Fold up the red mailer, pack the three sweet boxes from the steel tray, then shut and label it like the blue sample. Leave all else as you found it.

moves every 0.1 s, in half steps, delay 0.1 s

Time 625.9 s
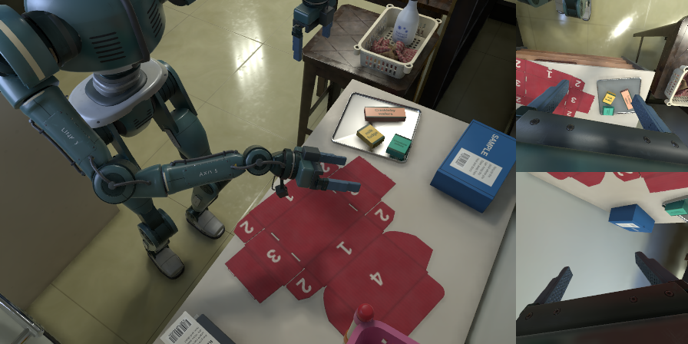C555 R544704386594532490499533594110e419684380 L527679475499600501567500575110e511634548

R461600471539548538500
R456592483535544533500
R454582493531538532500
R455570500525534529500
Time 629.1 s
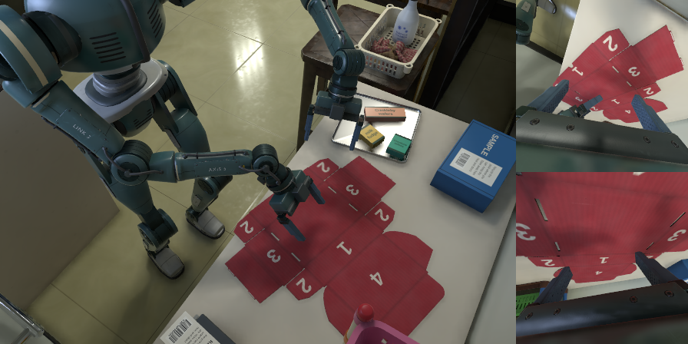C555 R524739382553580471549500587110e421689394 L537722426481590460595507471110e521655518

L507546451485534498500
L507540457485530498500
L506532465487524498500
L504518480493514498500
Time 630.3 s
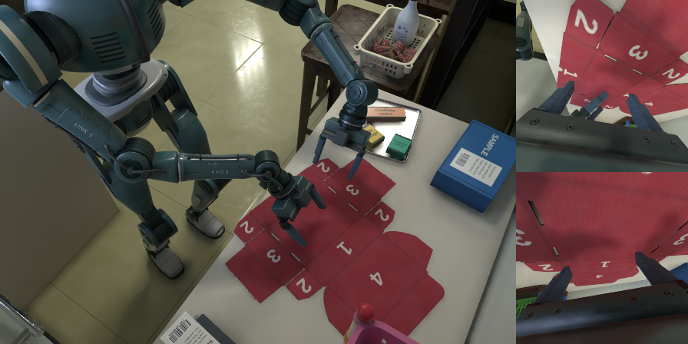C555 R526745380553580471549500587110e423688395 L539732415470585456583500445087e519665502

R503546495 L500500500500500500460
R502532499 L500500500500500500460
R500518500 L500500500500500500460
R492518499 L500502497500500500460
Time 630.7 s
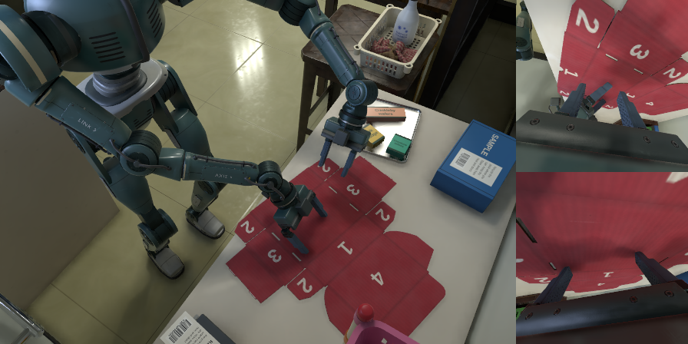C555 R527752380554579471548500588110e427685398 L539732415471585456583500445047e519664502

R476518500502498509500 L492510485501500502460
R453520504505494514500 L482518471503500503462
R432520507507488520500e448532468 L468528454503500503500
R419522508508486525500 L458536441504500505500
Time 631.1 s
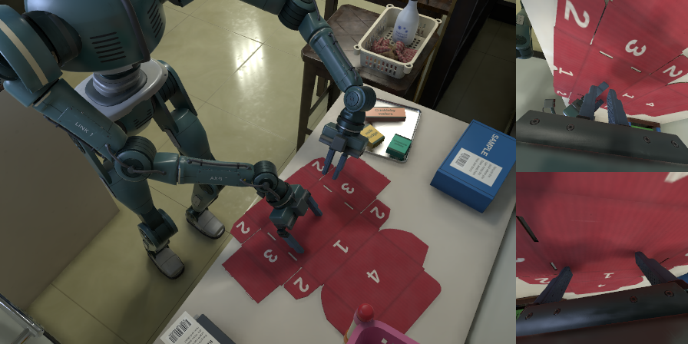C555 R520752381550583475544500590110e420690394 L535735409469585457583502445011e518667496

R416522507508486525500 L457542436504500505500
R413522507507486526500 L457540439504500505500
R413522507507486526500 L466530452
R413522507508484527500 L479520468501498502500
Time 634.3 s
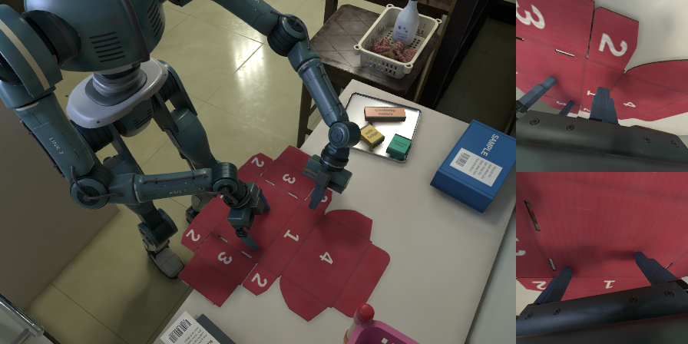C555 R490752384533594491526500597110e398699384 L525745394466585459584506445000e512672480

R457524493506494522500
R466524495503498516500
hold
hold
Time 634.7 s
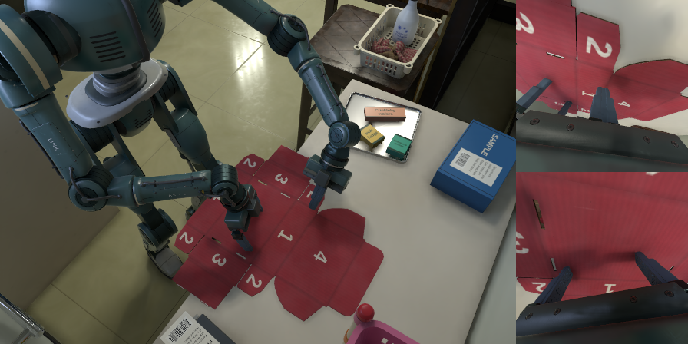C555 R486753384526596494523500597110e398698383 L525745394466585459583506445000e512672480

R486522499501500507500
hold
R486522499
R486518499501500504460 L499504498501502502500
R484498500500498506460e494498490 L494516500503502503500
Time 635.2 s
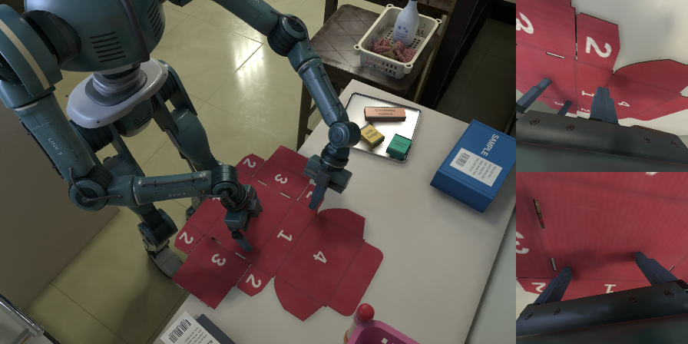C555 R486753384526596494523500597106e397698382 L525745394466585459583507445000e512672479

R482478510500496506460e494496487 L489528499502502506500
R473468539497488503460 L489534502502502506500
R456476574493476504460 L493532501
R442490591491470505460 L496528501
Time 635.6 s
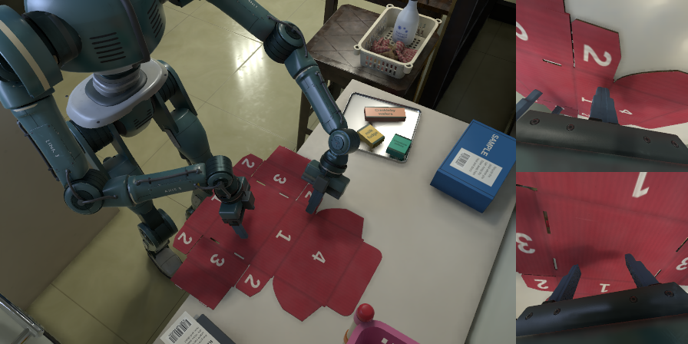C555 R479748392524597494514503599069e393699381 L523751394463584461582511444000e508674475

R440498593490470504460 L498524501
R443500593490470504460 L498516501
R443500593490468504460
R446504590491468505460
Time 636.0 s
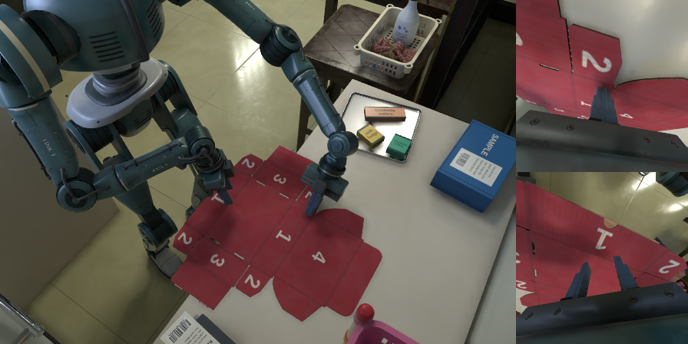C555 R466747412523597491490511599033e386702385 L523752394462584460582510444000e507675473

R449512587493472504467
R469540565493480501500
R489568539493488498500
R508576515e503504513
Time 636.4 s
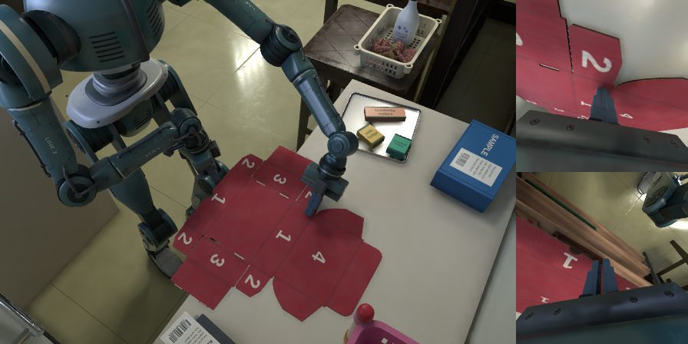C555 R459755426524596489475517595000e384705390 L523752394463584460582510444000e507675473

R520562501499498496500
R526510488496500493500
R526458485494500490500
R529418482491500484500
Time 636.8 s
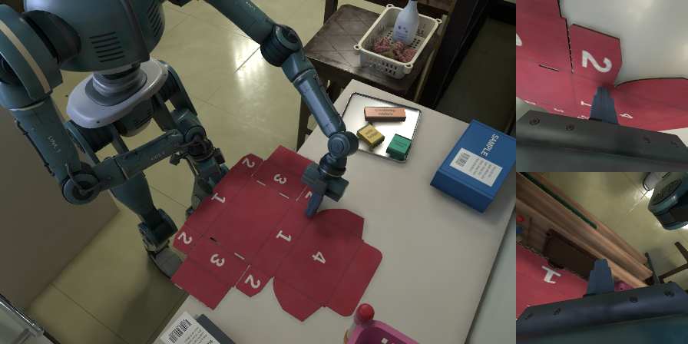C555 R462760426528595487475520595000e385705391 L523752394463584460582510444000e507675473

R534400475488500481500
R542394469487500482500 L494516505504502502500
R551398464487502482500
R555404462487502482500
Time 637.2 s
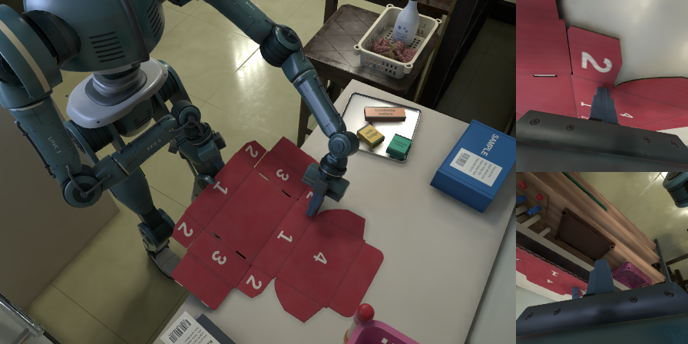C555 R469739422540590480478531593000e388703388 L524752394463584460582510444000e507675473

R559408458487500482500e545478476
R564416454488500484500e548474473
R567424452490500485500
R573432449494500490500
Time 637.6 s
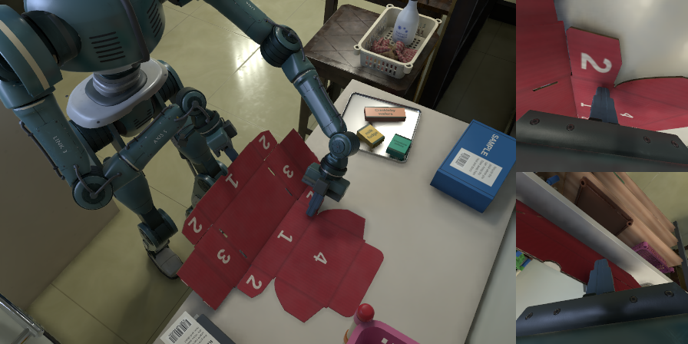C555 R483719412552581471484543589000e399697383 L524752394463584460582510444000e507675473

R576442447496500495500
R579454444
R579466444
R565478453
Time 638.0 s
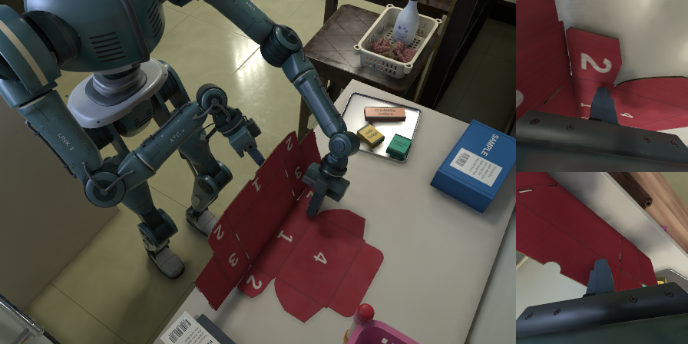C555 R500709400553579470484544588000e411690380 L524752394463584460582510444000e507674473

R546488465500500497500
R524494482
hold
R502502499
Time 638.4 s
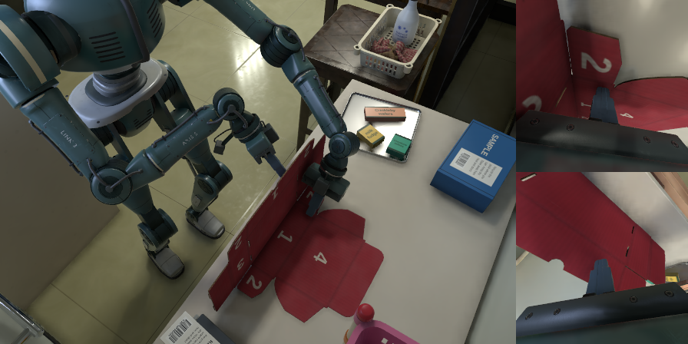C555 R506707396554579470485544588000e414688380 L524752394463584460582510444000e507675473

hold
R498504501500500500540
R482508513500500500540
R461512526500500500540
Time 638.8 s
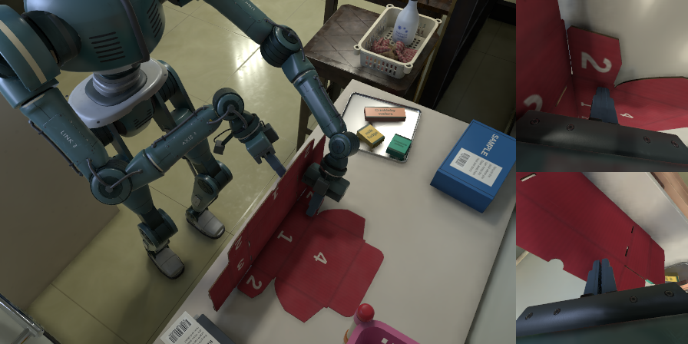C555 R505708397554579470485544588012e413689380 L524752394463584460582510444000e507675473

R439520543500500500540e464524502
R423528555498500501540
R418540556500500503540
R420550557503500503540
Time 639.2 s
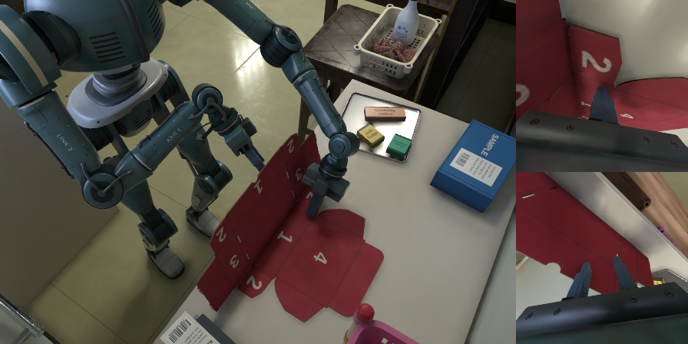C555 R489713408554579470484545588048e404695381 L524752394463584460582510444000e507675473

R418552559506500510540
R416546556510502515540
R424522538513508515540
R437496516514516509535
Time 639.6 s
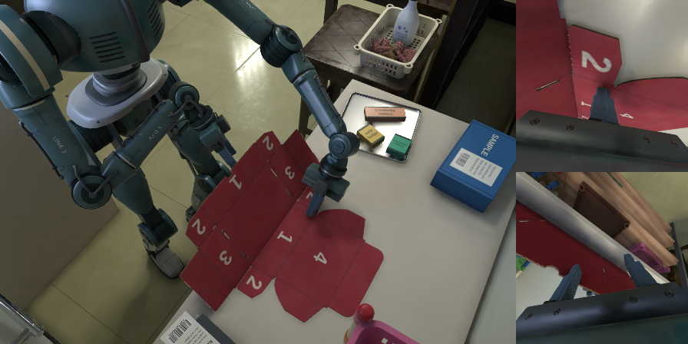C555 R473721418548584474483539591079e395700385 L524752394463584460582510444000e507675473

R462476481514526504500
R485472452513534499500e491500492
R505486439514536498500
R520506437516534500500 L494512508503500500500
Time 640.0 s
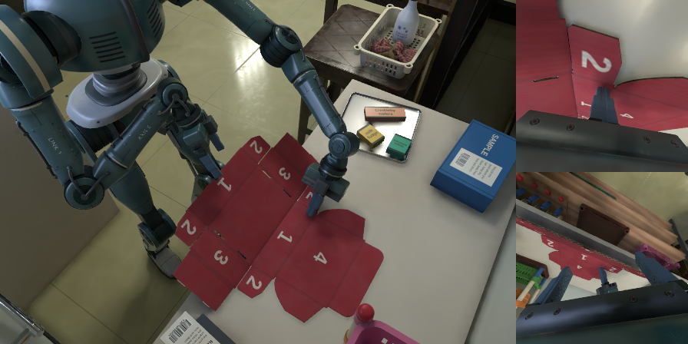C555 R467717411540588473504527596110e390702386 L524752394463584460582510444000e507675473

R532528437517532504500 L498494515502500499500e518494532
R544540438518532505500 L501470528500500497500e534484560
R548544439518532505500 L510434539498498494500
R546546441521532506500 L511414549495496491500
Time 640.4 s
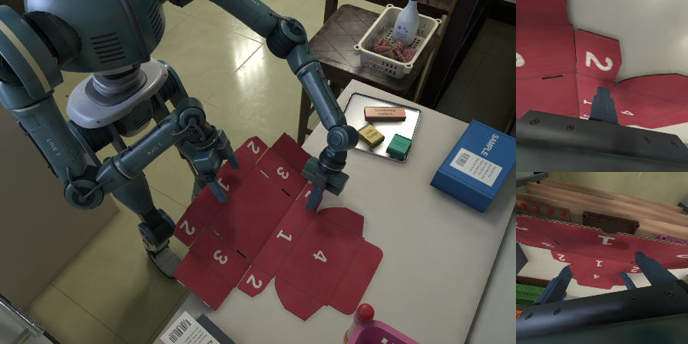C555 R475725397530592477527515595110e393701387 L524746399466585460583507444000e514672485

R546548441521532506500 L499410557495494488500
R543552443519530507500 L486414560494494487500
R534568454518528508500 L466426564495492486500
R525586468518524511500 L450436568498488483500e511450597
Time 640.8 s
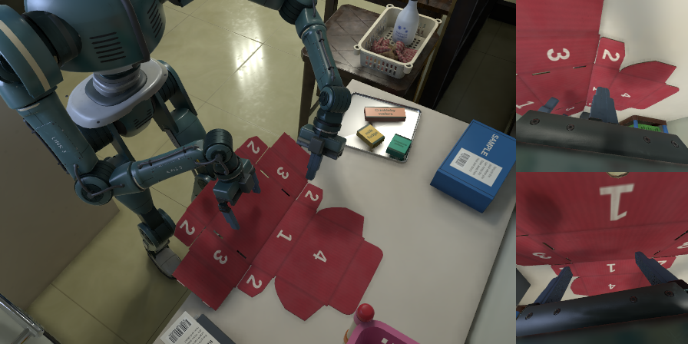C555 R484737385520597486548503588110e401699389 L522727412477586455586496449000e520662509

R515588484515518511500 L443440566497488481500
R506578495511512509500 L445442562497490481500
R502558499505506506500 L454456551498492486500
R502538499 L468470536499494490500
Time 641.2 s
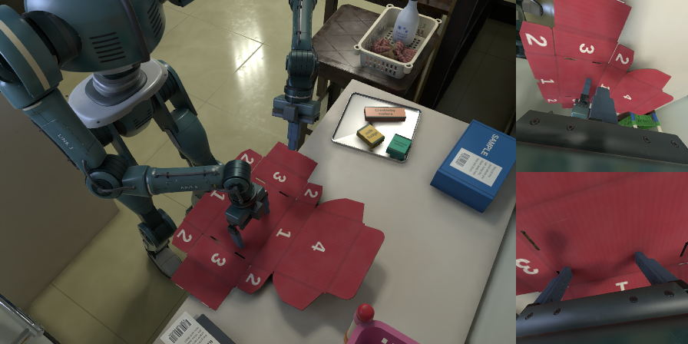C555 R486753383511599493557500582110e406698391 L510715425493587452589483457000e519654526

R500524500 L483484517
hold
hold
hold
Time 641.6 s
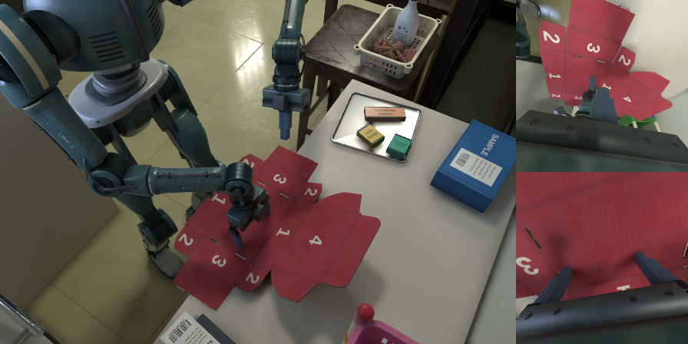C555 R486753383511599492557500582110e406698391 L508713428496587452589481458000e519653528

hold
L503502497
hold
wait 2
L483514499502496499500
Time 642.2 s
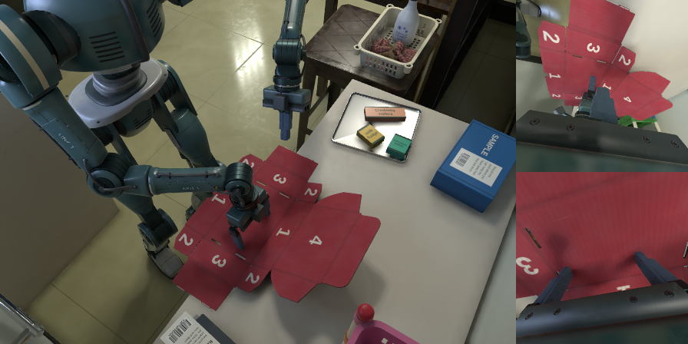C555 R486753383511599492557500582110e406698391 L508713428495587452589481458000e519653528

L460528500504494499500
L435544501504492499500
L419554502506488498500
L413556504506486498500
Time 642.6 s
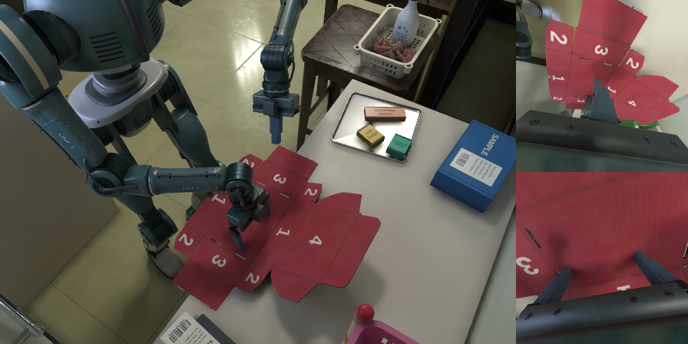C555 R486753383511599492557500582110e406698391 L498720428499589454591481462000e518660524

L410556504506488498500
L410558504506488495500
L410558504506486495500
L410558504506486498500
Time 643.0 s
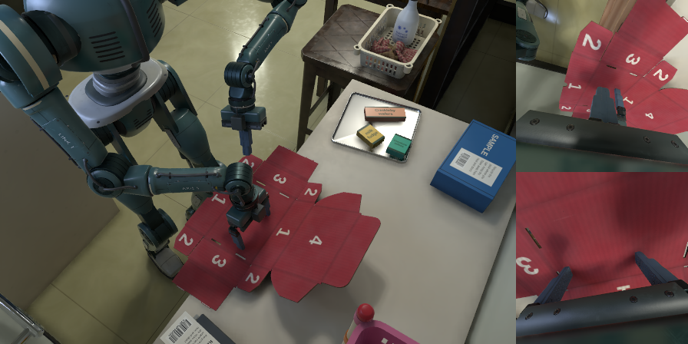C555 R486753383511599492557500582110e406698391 L478732429506591458593480470000e512676515

L416560502506488498500e453568453
L432570498506492498500
L455580494504494499500
L476588491
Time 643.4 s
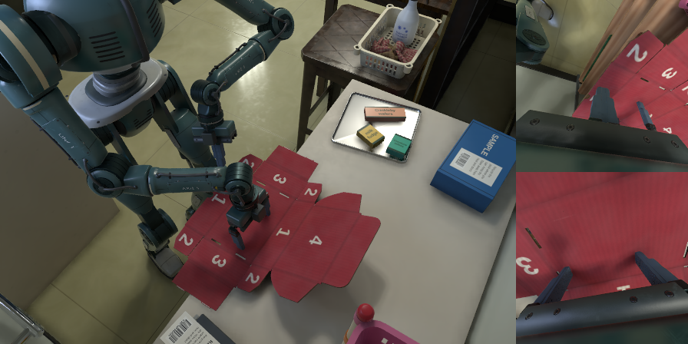C555 R486753383511599492557500582110e406698391 L461746429511592463595479477000e502689507

L494586490
L512564484500500500500
L523534480
L522492483496500495500e511492491
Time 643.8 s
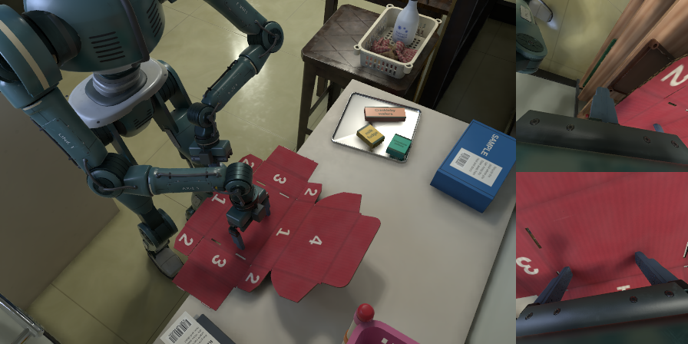C555 R486753383511599492557500582110e406698391 L460762426512592463595478478000e498692505

L519454486494500490500
L525434480491500487500
L530434476492500488500
R494524502 L539438471
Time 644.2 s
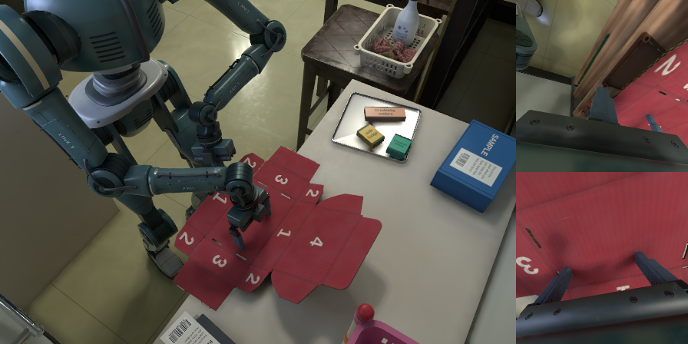C555 R487753383512599492557500582109e406698391 L464753424518590460593471479000e501690504

L545444466
L552456462501500504500
L554468461504500507500
L558482460505500509500
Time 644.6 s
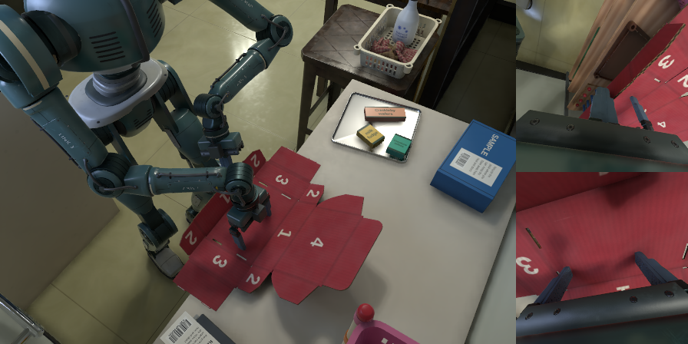C555 R487753383512599492557500582109e406698391 L473743418518590460594472478000e506684502

L558496460505500509500e523472480
L551512464504500507500e515480481
L542526471502500506500
L530530479502500506500
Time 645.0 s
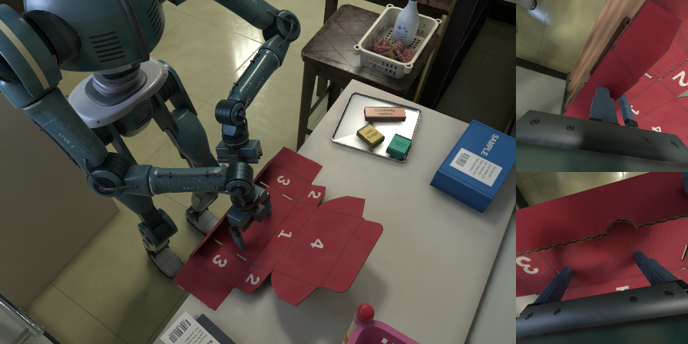C555 R487753383512599492557500582109e406698391 L483745411511593464595479477000e509681498

L521528487503498503500
L515522490501498502500
hold
L510516494
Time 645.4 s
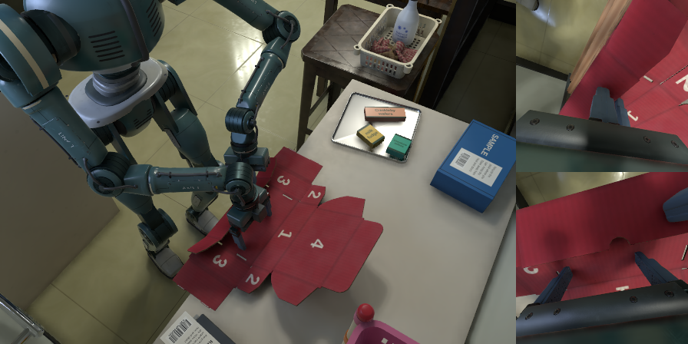C555 R487753383513599491557500582109e406698391 L485747410509593465596483477000e509681497

hold
hold
hold
L509514495
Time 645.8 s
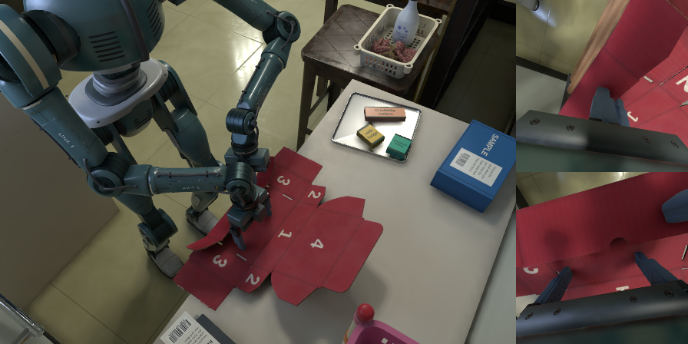C555 R487753383513599491557500582109e406698391 L486748410509593466596483477000e509681496

hold
hold
hold
hold
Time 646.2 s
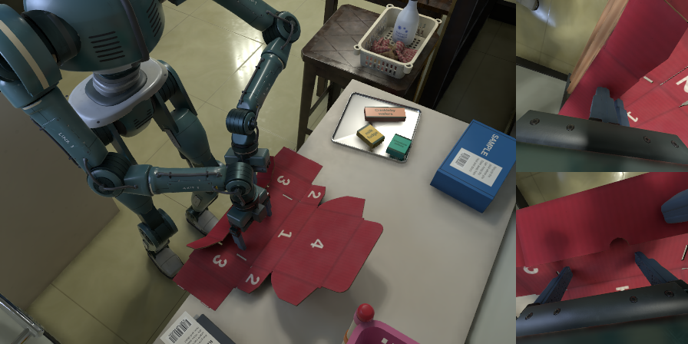C555 R487753383513599491557500582109e406698391 L486748410509593465596483477000e509681497

hold
hold
hold
hold
